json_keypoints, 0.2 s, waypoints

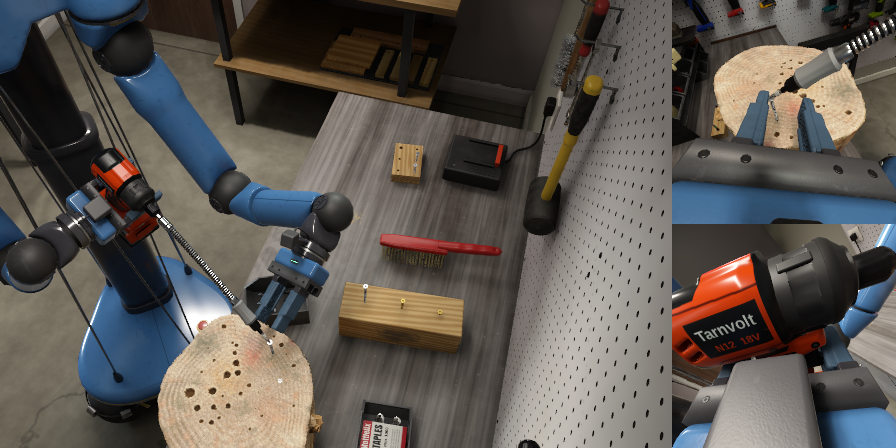R 349 160 408, -42 91 -1, 77 35 -54, 65. L 640 286 278, 52 -78 -35, -85 -43 -30, 36. Base. Camera 1134 203 1214, -55 24 -80, 42 91 -2
{"right": {"points": [399.5, 51.3, 408.7, 316.5, 145.2, 431.0, 381.8, 175.1, 385.0]}, "left": {"points": [577.6, 380.2, 319.7, 616.0, 274.4, 269.5, 663.6, 298.5, 286.1]}, "base": [0.0, 0.0, 0.000]}

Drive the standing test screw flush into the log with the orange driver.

{"right": {"points": [398.7, 51.0, 412.0, 315.9, 145.2, 433.2, 380.7, 174.6, 388.0]}, "left": {"points": [573.3, 383.9, 313.3, 610.4, 273.9, 272.0, 656.9, 295.5, 294.4]}}
